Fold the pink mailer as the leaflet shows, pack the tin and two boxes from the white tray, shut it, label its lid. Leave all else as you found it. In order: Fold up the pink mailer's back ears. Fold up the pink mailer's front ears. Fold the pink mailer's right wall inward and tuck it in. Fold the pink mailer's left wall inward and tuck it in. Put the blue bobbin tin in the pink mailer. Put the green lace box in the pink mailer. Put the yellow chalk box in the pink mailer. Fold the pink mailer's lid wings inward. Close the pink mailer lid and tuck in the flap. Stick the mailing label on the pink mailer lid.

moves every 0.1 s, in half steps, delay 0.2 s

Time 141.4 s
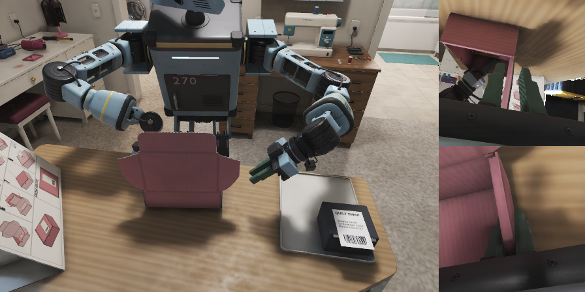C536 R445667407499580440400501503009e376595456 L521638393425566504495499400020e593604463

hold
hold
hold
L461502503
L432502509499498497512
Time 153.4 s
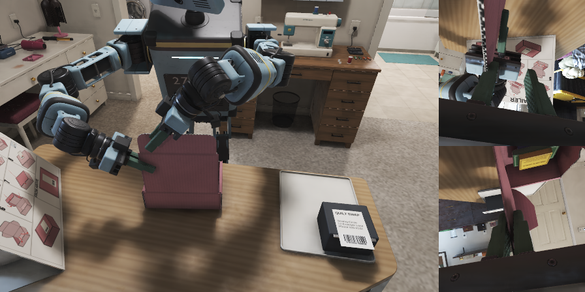C536 R455629394586550502497500600007e371600459 L457603387433574501499500400038e541579446

L500536528501502498504
L501548522
L503552515501500498500
L501550510
L500546507499500497486e511514502
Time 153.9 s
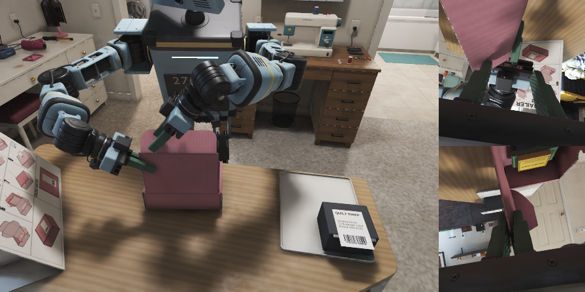C536 R455630394586550503496501600007e371600459 L457608394433574501498500400052e550582446

L501544505e509512501
L500536504e507512500
L501524498
hold
hold
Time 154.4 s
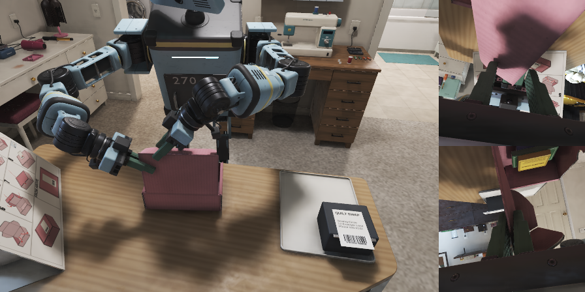C536 R455630394586551502498500600007e371600459 L457618397433574502498501400038e553587446

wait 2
R501496503501500498511 L501500494498502499504
R502496501501500498529 L502490492498504499500
R502496501501502498500 L501490494
R496502502500502500522
R470508512501506503500
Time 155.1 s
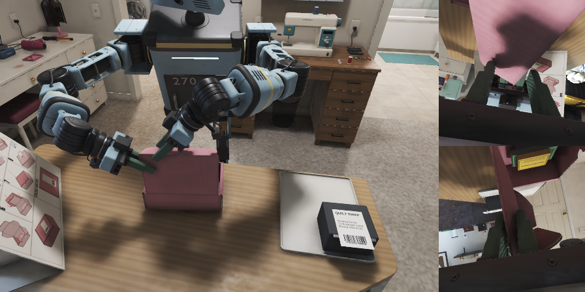C536 R455629394586550502498500600021e370600459 L458617396433574503497501400042e552586446

R439514520501508510500e452486534
R420520522500506523500e452470534
R421522523500504535509
R446540533501502538500
R475548543501500533509
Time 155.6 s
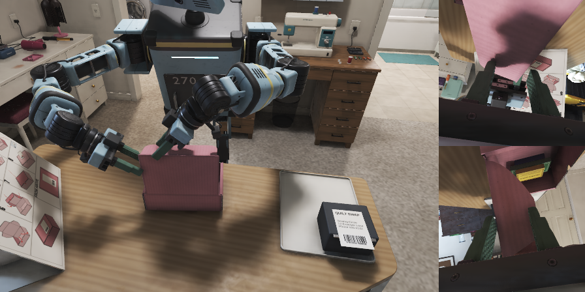C536 R445631398582557497503501600043e362597465 L457616396433574503496500400043e552586446

R502560552503498527500
R519560551501500519500
R530558536500500512500
R531552518e514508488
R520538505
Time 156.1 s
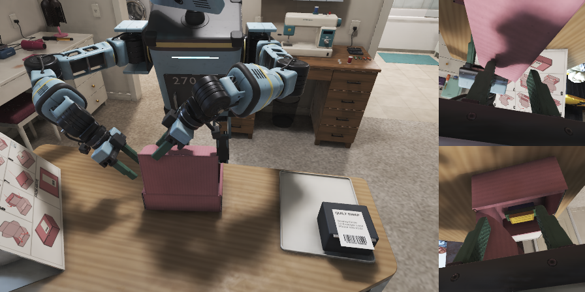C536 R440645409563577498503500600061e357593470 L457616396433574503496500400042e552586446

R508526502
R502520501
R501526503
R501528503
hold
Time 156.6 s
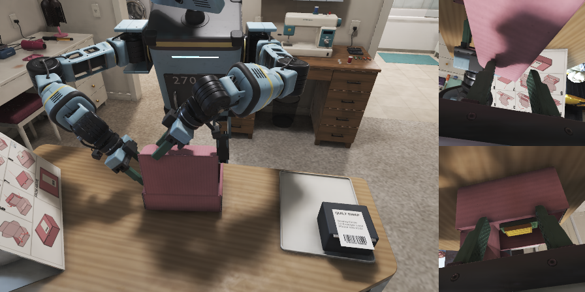C536 R444652412562578497504501600061e359595468 L457616397433574503496500400042e552586446

L501504494
hold
L500506496498500499492
L500514500494502499500
L499524509490506497500
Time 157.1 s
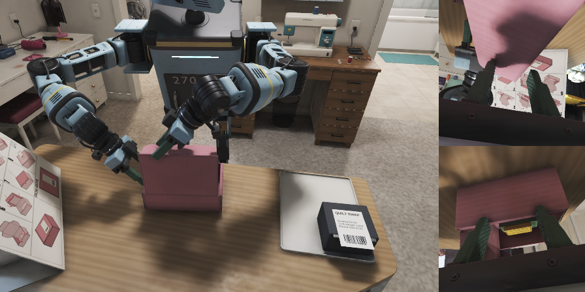C536 R444652412563577497504501600061e359596468 L457616397433574503496500400042e552586446

L501526526482512494500
L502526540474516494500
L501532549467520492500
L503540550466522491500
L502548548466522491500
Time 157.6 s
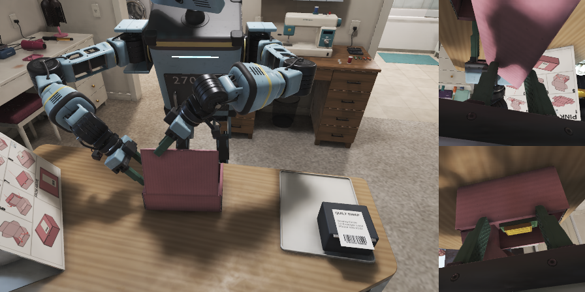C536 R444652412563577497504501600061e359596468 L458620404435576496487484402036e557586447

L502554543467522490504e524496507
L504558537466522487500
L503560530466520487500
L503560523471514490500
L503562515478508490504
